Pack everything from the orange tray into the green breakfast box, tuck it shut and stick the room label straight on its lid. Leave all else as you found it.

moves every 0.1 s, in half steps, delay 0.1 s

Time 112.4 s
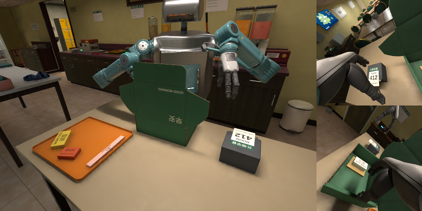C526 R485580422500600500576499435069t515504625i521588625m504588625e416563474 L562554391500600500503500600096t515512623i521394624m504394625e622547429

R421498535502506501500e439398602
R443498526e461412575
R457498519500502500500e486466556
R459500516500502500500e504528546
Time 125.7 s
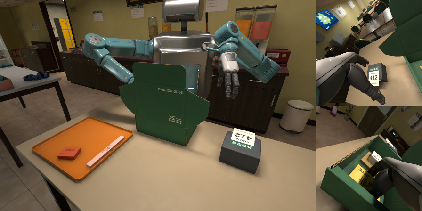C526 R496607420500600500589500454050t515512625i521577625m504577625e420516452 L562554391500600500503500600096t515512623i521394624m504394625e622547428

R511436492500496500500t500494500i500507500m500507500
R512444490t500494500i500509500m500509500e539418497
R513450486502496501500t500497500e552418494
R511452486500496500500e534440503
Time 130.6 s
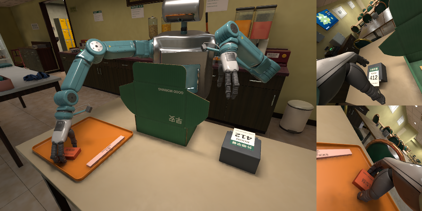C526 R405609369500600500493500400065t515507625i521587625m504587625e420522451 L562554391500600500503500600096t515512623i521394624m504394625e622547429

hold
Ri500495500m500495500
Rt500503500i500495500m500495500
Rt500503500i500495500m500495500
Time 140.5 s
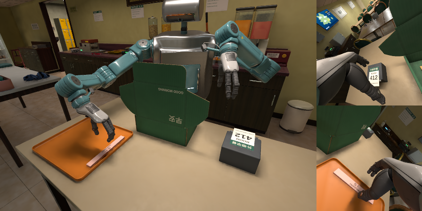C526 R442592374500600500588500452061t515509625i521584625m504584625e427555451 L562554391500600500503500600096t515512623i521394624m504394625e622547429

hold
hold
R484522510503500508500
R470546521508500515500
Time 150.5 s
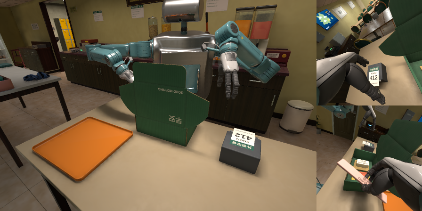C526 R478574432528594521559500420019t515529624i521562626m504563625e401528498 L562554391500600500503500600096t515512623i521394624m504394625e622547428

R590506444499532506500e528478378
R583506445495532515500e542478373
R570506447492530521500
R559506451490530524500
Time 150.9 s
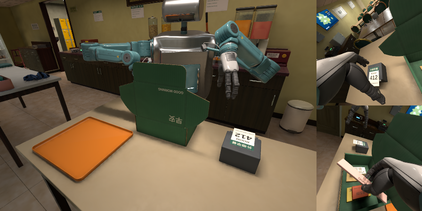C526 R496575421526595515541503409019t515529624i521562626m504563625e407524472 L562554391500600500503500600096t515512623i521394624m504394625e622547429

R554506453487528527500
R550508457490528526500
R544512464490528524500e586484411
R532518475493532519500t501511497i499491497m501495498e579488429
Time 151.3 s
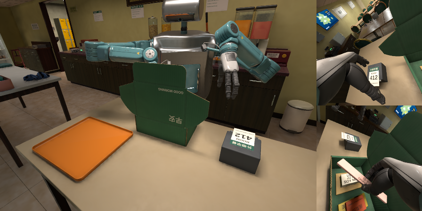C526 R506577412510599505521503402019t515529624i521562626m504563625e422522449 L562554391500600500503500600096t515512623i521394624m504394625e622547429

R520524487496534513500
R511526496497536510500
R503530504497536505500
R497534510498538504500e541510475
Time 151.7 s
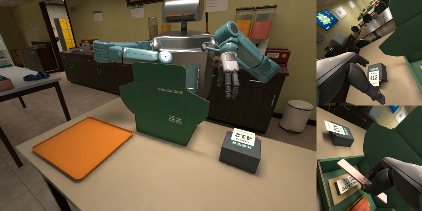C526 R510582409501600500497500400019t515528624i521562625m505563625e436521437 L562554391500600500503500600096t515512623i521394624m504394625e622547428

R493536514499538502500e536508480
R491538514500536500500e535518484
R492544512500534500500
R494546508502526501500
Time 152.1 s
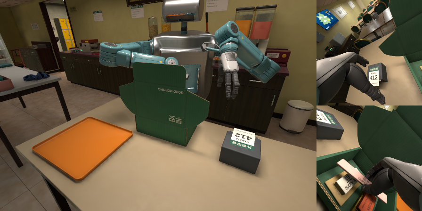C526 R509590411500600500471500404019t515528624i521562625m505563625e444524432 L562554391500600500503500600096t515512623i521394624m504394625e622547429

R497544505
R499532502
hold
hold
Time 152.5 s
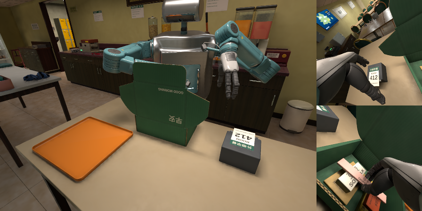C526 R508597412500600500462500407019t515528624i521562625m505563625e447530431 L562554391500600500503500600096t515512623i521394624m504394625e622547428

Ri500493498m500497499 L501500498499500502500m500501500
Rt501505499i500497499m500498499 L504502491497498510500t500494501i500506501m500506500e521498508
R500498500t500499500i499500500m500501500 L511502483497494521500t500489501i500511501m500512500e541496516
Ri500501500 L516504477494492530500t500488501i500512501m500512500e557496525
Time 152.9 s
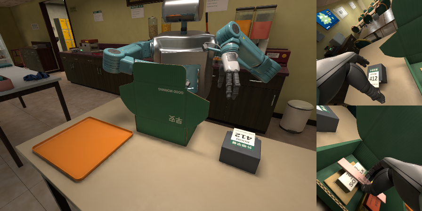C526 R508597412500600500463500407020t515527624i521562625m505563625e447530431 L562555390495600499502501600095t515508624i521399625m504398625e623547429

R500492500t500499500i500502500m500502500 L515504474493490537500t500487500i500512500m500512500e556508532
R500470500t500498500i500502500m500502500 L515504474492490539500t500488500i500511500m500512500
R503442499498500499500t500497500i500503500m500503500 L516506472493492537500t500488500i500510500m500512500
R508420497496498500500t500492500i500510500m500509500e502450501 L517506470493492537500t500488500i500511500m500512500
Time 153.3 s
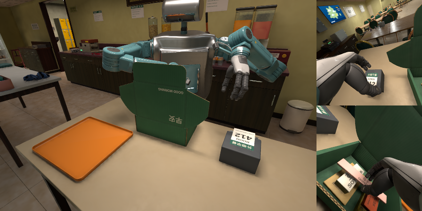C526 R508593412500600500463500407025t515525625i521565625m505565625e447529431 L564555384470595493494505600063t515492624i521415626m504414625e634549435

R514406494492496503500t500488500i500515500m500514500e510440498 L515508469493490537500t500489500i500511500m500512500e521548535
R523400489487494505500t500484500i500518500m500517500e521424499 L515508469491490538500t500490500i500512500m500512500
R529400485484492506500t500483500i500517500m500518500e530410503 L516510468491490538500t500491500i500512500m500511500
R531400486482492505500t500482500i500517500m500518500e534396512 L517508466491490536500t500491500i500506500m500505500
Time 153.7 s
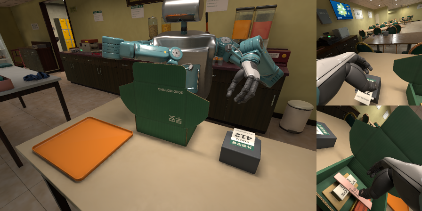C526 R511574410498600493466493406056t515511625i521583626m504582625e449517431 L567556377447584486486508599035t515479625i521429626m504429625e639558442

R532402489482492505500t500483499i500517500m500517500e531408518 L516510463493490537500t500497500i500504500m500504500
R531402491480492504500t500486498i500512499m500515500e532414525 L517512461493490537500m500501500
R532402493479492506500i500508498e533418529 L516514459492490539500t500495498i500506498m500503499
R533398496479492506500e527426531 L517510457491490538500t500498500i500501500m500501500
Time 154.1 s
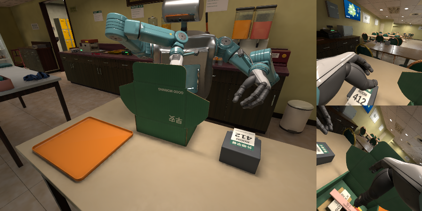C526 R518553407496598479472479406096t515490624i521601626m504604626e455497435 L569558369428566478477507597024t515474625i521435626m504434625e642565449

R533402496479490506500e522442528 L516512459491490536500i500499500
R528410478478490505500 L515512456493490537500
R523420458475488506500 L516512454493490537500
R514440435475488506500 L516510454493490537500
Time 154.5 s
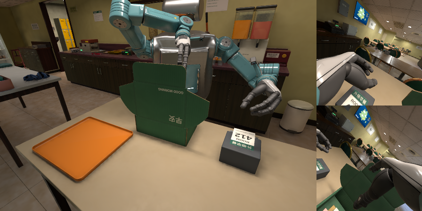C526 R524533404494593464480463409096t515488623i521601626m504606625e460485441 L572559360415543470469505595022t515472625i521435625m504435625e639572454

R503462417475488506500 L515510456493490537500
R495482413478490505500e489512495 L511510459492492534500
R494494426482492505500e491510496 L509508467493492528500
R496498458 L507504481497494516500
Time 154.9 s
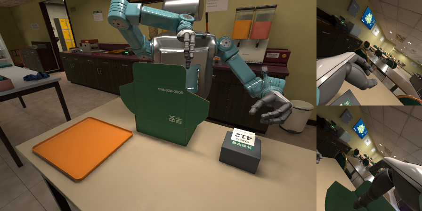C526 R525525387493586449488448415096t515488623i521601626m504606625e459484441 L575560351409519463463501593022t515472625i521435625m504435625e634578455

R496500485
hold
R500502500
hold
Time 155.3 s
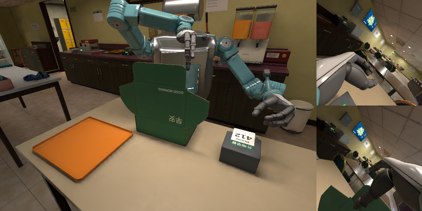C526 R524525383493584446490446416096t515488623i521601626m504606625e458485441 L575560349409515461461500592022t515472625i521435625m504435625e632579455

hold
hold
L497498501
hold
L498500499
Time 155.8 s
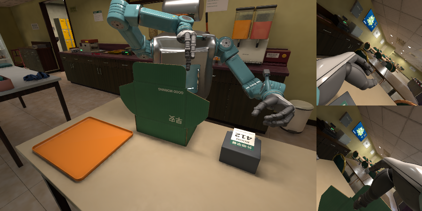C526 R525525383493584446490446417096t515488623i521602626m504606625e458485440 L575560349409515461461500592022t515472625i521435625m504435625e632579455

hold
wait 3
B497504493
B490513479
B482525463
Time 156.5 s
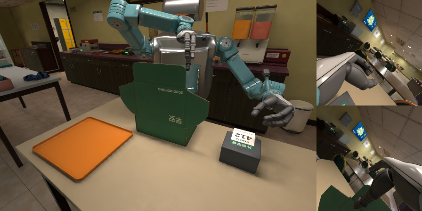C526 R524525383493584446489446417096t515488623i521602625m504606625e458485441 L574560349409515462461500592022t515472625i521435625m504435625e632579454

B476536449
B472543439
B470546434
R500500500 B470545435
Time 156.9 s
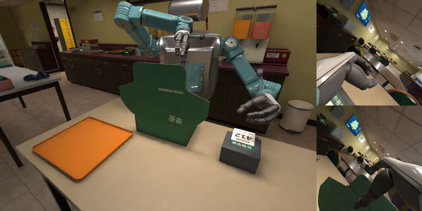C526 R519525396486584448477446419096t515488623i521602625m504606625e463485462 L564560355404515475475500597022t515472625i521435625m504435625e636579450

B473541440
B478534450
B484525464
B491513481
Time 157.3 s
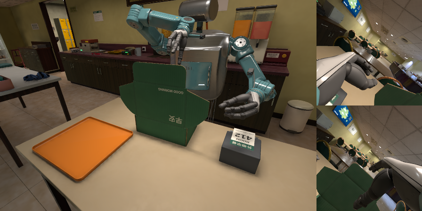C526 R516525412476584451463446425096t515488623i521602625m504606625e472485488 L552560364401515493493500600022t515472625i521435625m504435625e641579444

hold
hold
hold
hold
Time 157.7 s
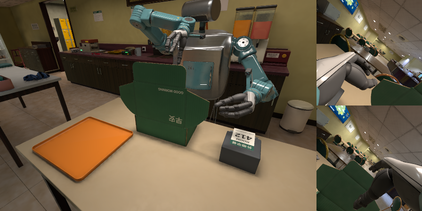C526 R515525415475584452460446426096t515488623i521602625m504606625e475485492 L550560365401515497497500600022t515472625i521435625m504435625e641579443

hold
hold
hold
hold
hold
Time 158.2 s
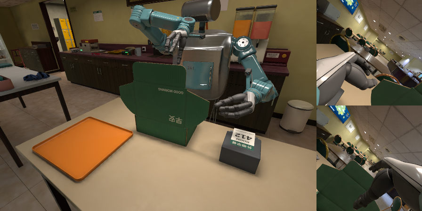C526 R516525415475584452460446426096t515488623i521602625m504606625e474485492 L550560365401515497496500600022t515472625i521435625m504435625e641579443

hold
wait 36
R497500496
R480506481
R458514462
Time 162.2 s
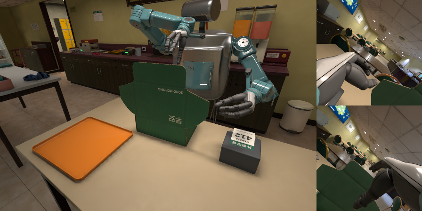C526 R515525414475584452460446426096t515488623i521603625m504606625e474485492 L550560365401515497497500600022t515472625i521435625m504435625e641579443

R440514444
R432514438e478524500
R432526438e481526498
R437540443497502501500
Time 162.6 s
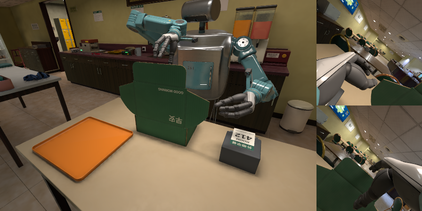C526 R503528403475584453460446426096t515488623i521604625m504606625e470490492 L550560365401515496496500600022t515472625i521435625m504435625e641579443

R448546450
R459540460
R477524478
R488510492
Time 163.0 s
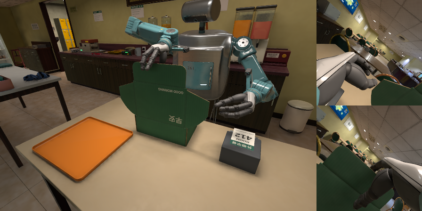C526 R493537393474584452460446426096t515488623i521604625m504606625e467497490 L550560365401515496496500600022t515472625i521435625m504435625e641579443

R498502499
hold
hold
R500500500
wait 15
R497514492499500502500
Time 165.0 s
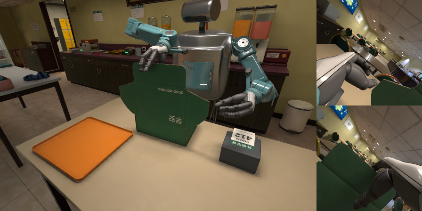C526 R492538393474584452460445427096t515488623i521604625m504606625e467499489 L550560365401515497497500600022t515472625i521435625m504435625e641579443

R494528486496500503500
R493534488490500506500e500518491
R495528496482500509500
R504516506475500515500
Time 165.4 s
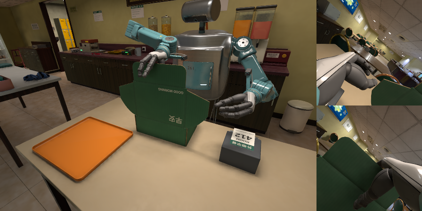C526 R491543391471581448462441429096t515488623i521604625m504606625e467501488 L550560365401515497497500600022t515472625i521435625m504435625e641579443

R509508513470500516500
R508504515468500516500
R507506512470500516500i500502499e506520487
R510512516472500516500e512518484
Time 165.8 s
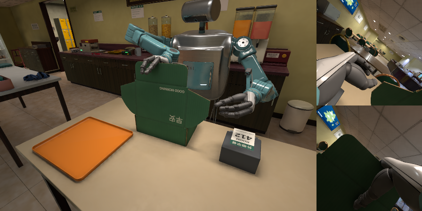C526 R492543393463564433469423444096t515488623i521604625m504606625e466506486 L550560365401515497497500600022t515472625i521435625m504435625e641579443

R512518521475500515500i501503499
R513532524481500511500
R513546524487500509500
R510560520491500509500i500501500
